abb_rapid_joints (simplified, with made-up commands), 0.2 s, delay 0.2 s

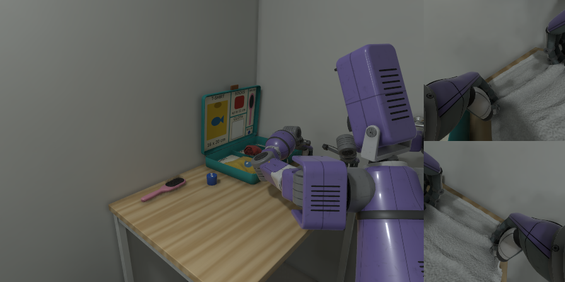R joints 136 28 -102 106 58 -98 121, 583 -101 17, 10 1 -100, 74 -67 7, 3, tips 13 41 122, 22 61 125, 4 59 125, -13 56 121. L joints 112 20 -61 62 75 -63 -7, 706 34 17, 0 -10 -99, -74 67 -7, 2, tips 17 -41 122, 21 -59 125, 4 -58 124, -12 -55 121. Torso joints 246. Base. Camera -564 406 581, 94 8 -33, 7 -100 -2
T_ROB_R: MoveAbsJ [135.6,28.2,-102.1,106.4,57.7,-97.7,121.3], v10, fine, tool0;
T_ROB_R: g_MoveTo 3.3;
T_ROB_R: Set_thumb [12.6,41.4,121.9];
T_ROB_R: Set_index [22.1,60.7,125.4];
T_ROB_R: Set_middle [3.7,58.7,124.5];
T_ROB_R: Set_ring [-13.0,55.6,121.3];
T_ROB_L: MoveAbsJ [111.7,20.4,-60.6,62.4,74.6,-63.0,-6.9], v10, fine, tool0;
T_ROB_L: g_MoveTo 2.1;
T_ROB_L: Set_thumb [16.6,-41.2,121.7];
T_ROB_L: Set_index [21.2,-58.5,125.0];
T_ROB_L: Set_middle [4.4,-58.0,124.2];
T_ROB_L: Set_ring [-12.4,-55.1,121.4];
Set_torso [245.9];
Set_base [0.0,0.0,0.0];

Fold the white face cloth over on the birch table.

T_ROB_R: MoveAbsJ [135.9,28.3,-101.7,106.5,58.1,-98.0,120.9], v10, fine, tool0;
T_ROB_R: g_MoveTo 0.0;
T_ROB_R: Set_thumb [16.6,54.6,116.9];
T_ROB_R: Set_index [20.4,48.5,120.9];
T_ROB_R: Set_middle [4.2,54.6,122.5];
T_ROB_R: Set_ring [-13.0,56.0,121.2];
T_ROB_L: MoveAbsJ [112.2,20.4,-60.5,62.4,74.7,-63.5,-6.8], v10, fine, tool0;
T_ROB_L: g_MoveTo 0.0;
T_ROB_L: Set_thumb [17.0,-54.0,117.2];
T_ROB_L: Set_index [20.4,-48.2,121.5];
T_ROB_L: Set_middle [4.4,-52.9,122.8];
T_ROB_L: Set_ring [-12.4,-54.0,121.4];
